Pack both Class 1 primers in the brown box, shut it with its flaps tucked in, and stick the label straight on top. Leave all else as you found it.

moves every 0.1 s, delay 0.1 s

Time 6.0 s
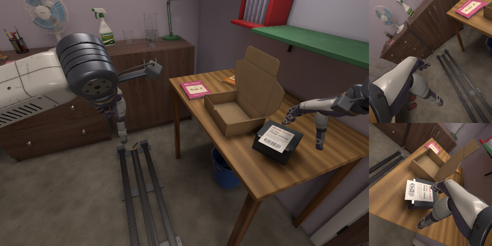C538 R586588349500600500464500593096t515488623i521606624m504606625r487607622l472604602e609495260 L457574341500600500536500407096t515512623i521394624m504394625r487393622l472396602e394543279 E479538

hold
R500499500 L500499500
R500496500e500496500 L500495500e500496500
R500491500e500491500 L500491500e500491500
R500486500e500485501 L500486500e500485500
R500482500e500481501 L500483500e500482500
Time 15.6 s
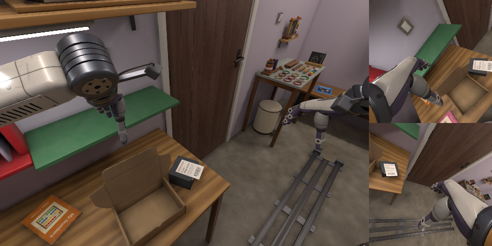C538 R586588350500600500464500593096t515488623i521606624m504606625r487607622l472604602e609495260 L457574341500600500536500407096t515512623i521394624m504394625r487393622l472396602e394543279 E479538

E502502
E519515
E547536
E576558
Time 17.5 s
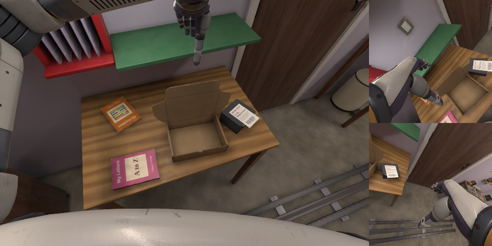C557 R626582310497600503504497600096t515488623i521606624m504606625r487607622l472604602e616491217 L507567353500600500495500400096t515512623i521394624m504394625r487393622l472396602e424536322 E503557

R484509522507497508500e517516509
R481510525508497509500
R478510527509498510500
R477510529510499511500
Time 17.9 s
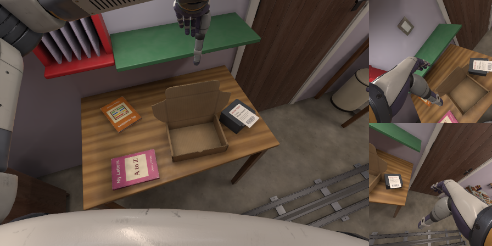C557 R619586320485598512501488599096t515488623i521606624m504606625r487607622l472604602e624500221 L507567353500600500495500400096t515512623i521394624m504394625r487393622l472396602e424536322 E503557

R476510530511499513500e525535512
R475510532511500514500
R474510532511502515500
R474509532511504515500
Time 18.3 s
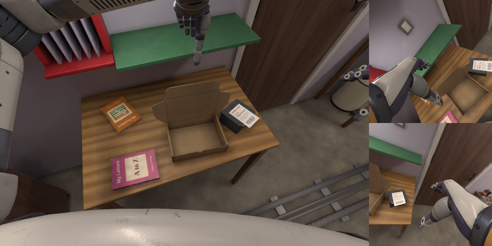C557 R608590333467591526504473596096t515488623i521606624m504606625r487607622l472604602e634516227 L507568353500600500495500400096t515512623i521394624m504394625r487393622l472396602e424536322 E503557

R476509531510505516500
R477510529508506517500
R478511528507507517500e511559514
R479513525505509517500e507561512
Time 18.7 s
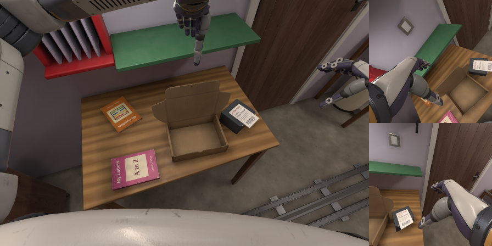C557 R597593346450577540518464592096t515488623i521606624m504606625r487607622l472604602e640538233 L507568353500600500495500400096t515512623i521394624m504394625r487393622l472396602e424537322 E503557

R480516523503510518500
R481517521501510518500
R482518519499509518500e493564508
R481520516497509518500e488564507
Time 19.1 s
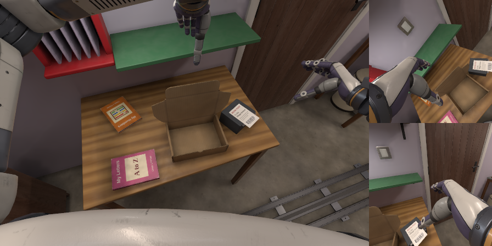C557 R589599355439561550539468586096t515488623i521606624m504606625r487607622l472604602e640564237 L507567353500600500495500400096t515512623i521394624m504394625r487393622l472396602e424536322 E503557

R481523512495508517500e483561505
R480523509494507517500e480556504
R479523506493506516500e477552503
R478523504492504516500e475549502
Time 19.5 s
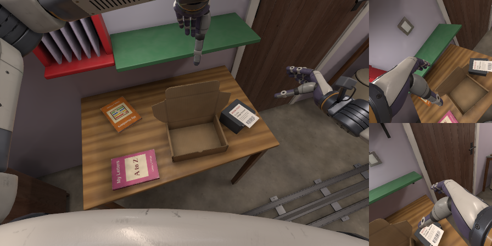C557 R580608360431549553554487583096t515488623i521606624m504606625r487607622l472604602e632588239 L507567353500600500495500400096t515512623i521394624m504394625r487393622l472396602e424536322 E503557

R478521502492503515500e473545501
R478519501492502515500e473540500
R478517499493501514500e473535500
R478516498493500512500e474530499
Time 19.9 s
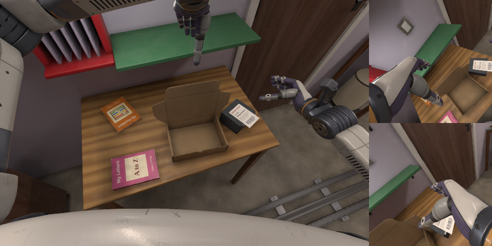C557 R571616361423539551558509581096t515488623i521606624m504606625r487607622l472604602e621604239 L507567353500600500495500400096t515512623i521394624m504394625r487393622l472396602e424536322 E503557

R479513497494499511500e476526499
R482510498495499510500e478522499
R485509498496499508500e481518499
R488506498497499506500e485513499
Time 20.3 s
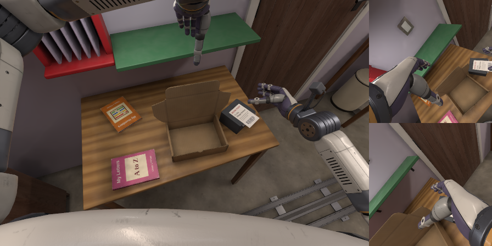C557 R562621360417530547554524581096t515488623i521606624m504606625r487607622l472604602e612614239 L507567353500600500495500400096t515512623i521394624m504394625r487393622l472396602e424536322 E503557

R491504498498499505500e489509499
R494502499e493505500
R497501500499500501500e497503500
Re499501500
